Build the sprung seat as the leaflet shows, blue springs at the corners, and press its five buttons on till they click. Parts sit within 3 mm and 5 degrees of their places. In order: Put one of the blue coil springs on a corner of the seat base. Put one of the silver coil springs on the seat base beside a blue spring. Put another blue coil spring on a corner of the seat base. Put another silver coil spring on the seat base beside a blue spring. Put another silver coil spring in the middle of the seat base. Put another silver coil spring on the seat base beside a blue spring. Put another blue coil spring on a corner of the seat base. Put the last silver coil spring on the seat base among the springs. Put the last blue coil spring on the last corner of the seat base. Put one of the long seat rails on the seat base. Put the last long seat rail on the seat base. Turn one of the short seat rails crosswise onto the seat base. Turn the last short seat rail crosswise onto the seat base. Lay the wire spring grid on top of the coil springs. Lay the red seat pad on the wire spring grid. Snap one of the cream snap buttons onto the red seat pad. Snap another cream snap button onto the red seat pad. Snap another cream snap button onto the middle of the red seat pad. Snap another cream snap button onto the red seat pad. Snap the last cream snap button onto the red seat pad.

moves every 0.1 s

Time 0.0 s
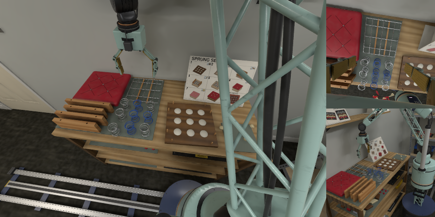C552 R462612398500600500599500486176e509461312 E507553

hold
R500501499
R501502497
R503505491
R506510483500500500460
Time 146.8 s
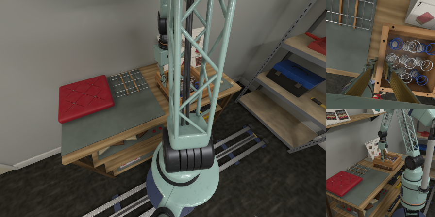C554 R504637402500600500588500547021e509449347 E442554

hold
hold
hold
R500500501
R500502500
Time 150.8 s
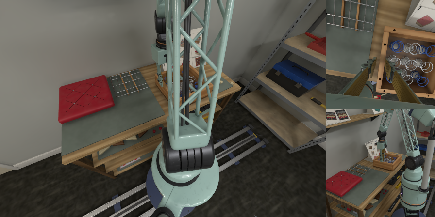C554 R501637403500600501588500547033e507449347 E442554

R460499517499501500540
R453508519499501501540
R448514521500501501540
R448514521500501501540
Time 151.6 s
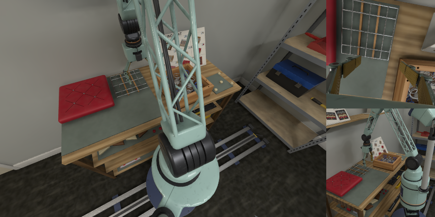C554 R460644420502600499590498544147e482460362 E442554

R448514521501501502529
R449514520
R455517518501501503500
R464519514
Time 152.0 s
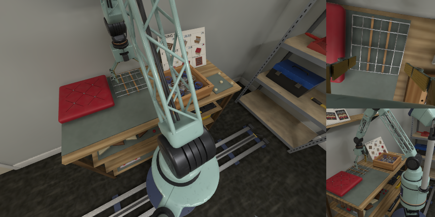C554 R438651430502600499591498542176e469469370 E442554

R477520509
R488519504
R497514501501500502500
R500508501
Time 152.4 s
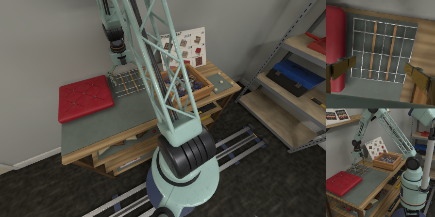C554 R433658431501600499591499542176e463474375 E442554

R500503500
hold
hold
hold
R500501500
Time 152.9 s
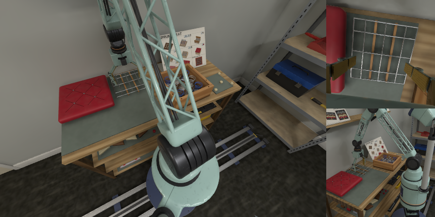C554 R433658431500600500591500542176e464474375 E442554

R500504500
R500509500
R501514500
R501516500
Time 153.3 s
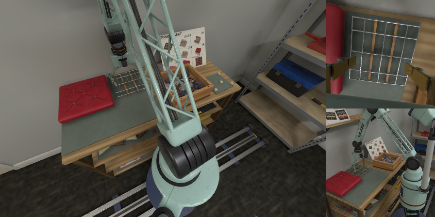C554 R433662431500600500591500542176e463476377 E442554

R500515500
R500510500
R500505500
R500502500
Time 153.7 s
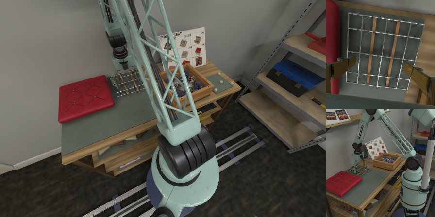C554 R433666432500600500591500542176e461479380 E442554

hold
R500500500500500500472
hold
hold
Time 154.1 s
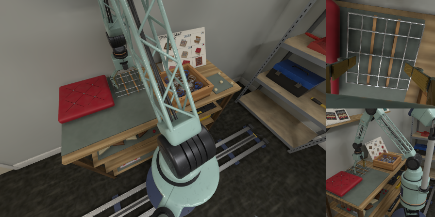C554 R433666432500600500591500542175e461479380 E442554

hold
hold
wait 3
R500498500
R500495500
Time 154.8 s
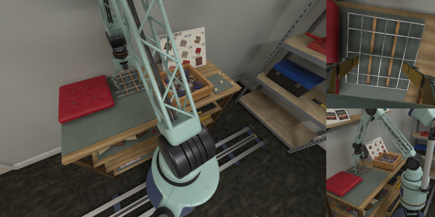C554 R433666431500600500591500542160e461479380 E442554

R500484500
R500473500
R503461498
R507456497
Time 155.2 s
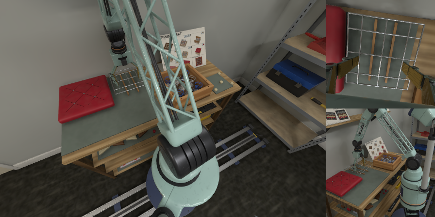C554 R433656431500600500591500542160e465473374 E442554

R515460492
R525470486500499500500
R536481480
R545488477
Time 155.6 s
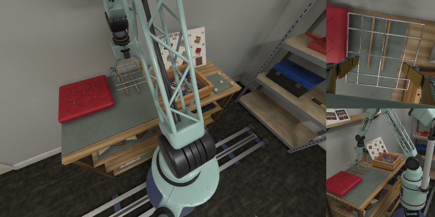C554 R444643425499600501590500543160e475462363 E442554

R549493477499500499500
R551494477
R552494478499499498500
R553494480499499498500
